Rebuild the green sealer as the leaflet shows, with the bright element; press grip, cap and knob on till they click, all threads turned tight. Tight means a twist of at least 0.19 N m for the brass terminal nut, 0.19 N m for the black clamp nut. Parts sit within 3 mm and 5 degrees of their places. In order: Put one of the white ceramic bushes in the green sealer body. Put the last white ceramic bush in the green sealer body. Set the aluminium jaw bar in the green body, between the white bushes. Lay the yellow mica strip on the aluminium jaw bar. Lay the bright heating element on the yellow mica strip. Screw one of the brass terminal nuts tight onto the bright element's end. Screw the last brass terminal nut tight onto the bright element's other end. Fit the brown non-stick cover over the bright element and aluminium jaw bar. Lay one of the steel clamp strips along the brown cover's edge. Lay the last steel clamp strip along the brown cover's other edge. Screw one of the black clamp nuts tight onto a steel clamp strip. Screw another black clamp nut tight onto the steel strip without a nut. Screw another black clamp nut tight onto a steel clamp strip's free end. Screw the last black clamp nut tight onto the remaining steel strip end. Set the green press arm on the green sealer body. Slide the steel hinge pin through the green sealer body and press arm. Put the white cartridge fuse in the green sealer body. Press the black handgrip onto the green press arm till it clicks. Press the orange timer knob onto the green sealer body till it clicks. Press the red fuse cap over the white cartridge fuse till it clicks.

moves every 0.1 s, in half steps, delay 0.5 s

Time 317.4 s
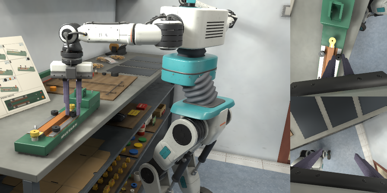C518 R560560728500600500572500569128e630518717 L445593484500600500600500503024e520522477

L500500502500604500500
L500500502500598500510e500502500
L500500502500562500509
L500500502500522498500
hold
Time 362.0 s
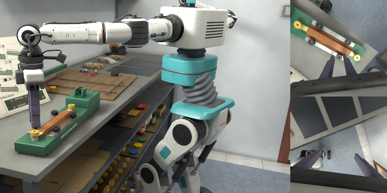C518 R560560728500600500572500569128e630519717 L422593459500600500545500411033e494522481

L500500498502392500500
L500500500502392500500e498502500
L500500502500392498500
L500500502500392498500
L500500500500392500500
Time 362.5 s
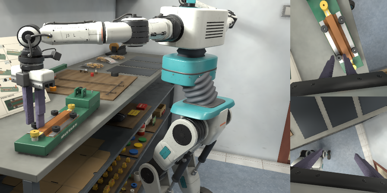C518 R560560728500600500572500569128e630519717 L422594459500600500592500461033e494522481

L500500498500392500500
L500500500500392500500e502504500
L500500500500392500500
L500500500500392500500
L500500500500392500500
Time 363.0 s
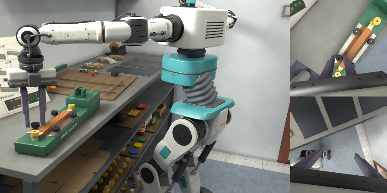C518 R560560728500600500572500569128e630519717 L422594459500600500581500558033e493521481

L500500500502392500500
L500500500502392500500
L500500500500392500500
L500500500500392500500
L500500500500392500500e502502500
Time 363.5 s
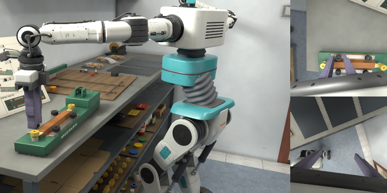C518 R560560728500600500572500569128e629519717 L422594459500600500492500600033e494521481

L500500500500392500500
L500500500500394500500
L500500500500394500500
L498500500500392500500
L500500500500392500500
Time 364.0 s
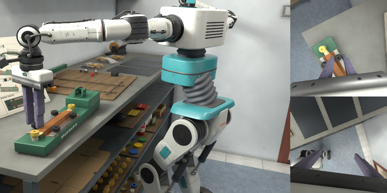C518 R560560728500600500572500569128e629519717 L422594459500600500411500545033e493520481

L500500500500392500500
L500498500500392500500
L500500500500392500500e500502500
L500500500500398500467
L500500500500432500500
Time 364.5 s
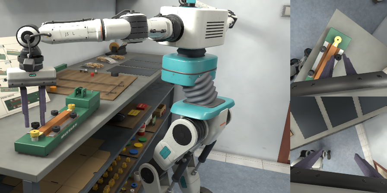C518 R560560728500600500572500569128e630519717 L422594459500600500415500448033e493519481

L500500500500468500500
hold
L500500502500498500500
hold
hold
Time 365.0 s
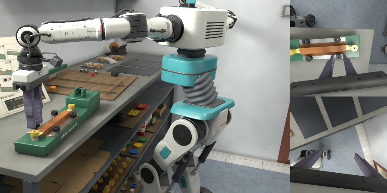C518 R560560728500600500572500569128e629519717 L422594459500600500494500400030e493519482

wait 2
L500500502500546500500
L500500502500594500500
L500500500500610500500
L500500500500610500500
L500500500500610500500
L500500500500610502500
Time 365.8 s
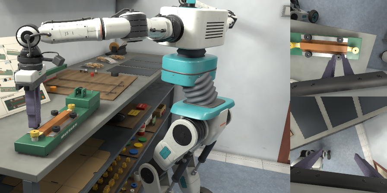C518 R560560728500600500572500569128e629519717 L422594458500600500503500400024e493518482

L500500500500610502500
L500500498500610500500
L498500498500610500500
L498500498500610500500e500512500
L498500498500612500500
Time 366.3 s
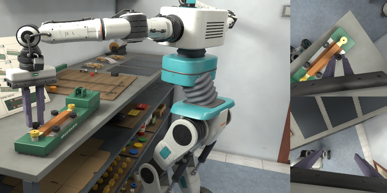C518 R560560728500600500572500569128e629519717 L422594459500600500419500441024e493519482

L498500498500612502500
L496500499498610502500
L496500499498610502500
L496500501500610502500
L496500501500610502500
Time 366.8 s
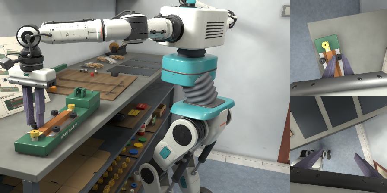C518 R560560728500600500572500569128e629519717 L422594459500600501408500540024e493520481

L496500501500612502500
L496500501500612502500
L496500503500610502500
L496500503500610502500
L496500503500610500500
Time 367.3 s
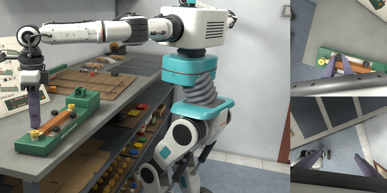C518 R560560728500600500572500569128e629519717 L423594458501600500489500599024e494521481

L496500503502610500500
L497500505502612502500e498510498
L497500505502612502500
L499498504500610500500
L499498504500610500500
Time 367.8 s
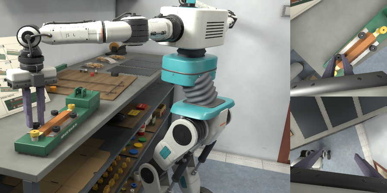C518 R560560728500600500572500569128e629519717 L422594458500600500580500560024e494521481

L499498504502612500500
L499498504502604500510
L501498504502564500500
hold
L500500502500504500500
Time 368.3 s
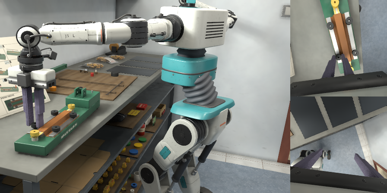C518 R560560728500600500572500569128e629519717 L422594458500600499592500461024e494522481

hold
L500500498
hold
hold
hold
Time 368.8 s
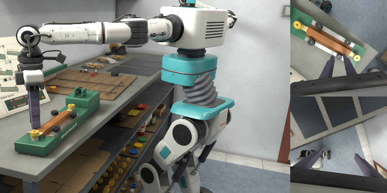C518 R560560728500600500572500569128e630519717 L422594459500600500544500410034e493522481

L500500500500454500500
L500500500500406500500
L500500500500390500500e502504500
L500500500500392500500
L500500500500392500500
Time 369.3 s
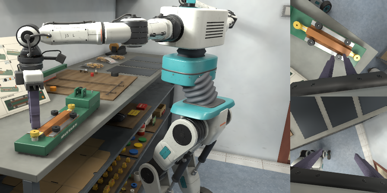C518 R560560728500600500572500569128e630519717 L422594459500600500544500410034e493522481

L500500500500390500500
L500500500500390500500
L500500500500390500500
L500500500500390500500
L500500500500390500500
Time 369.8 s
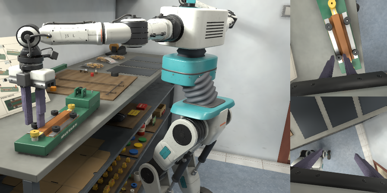C518 R560560728500600500572500569128e630519717 L422594459500600500597500474034e494522481

L500500500500390500500e496504499
L500500500500392500500
L500500500502392500500
L502500500502390500500
L500500502500390500500
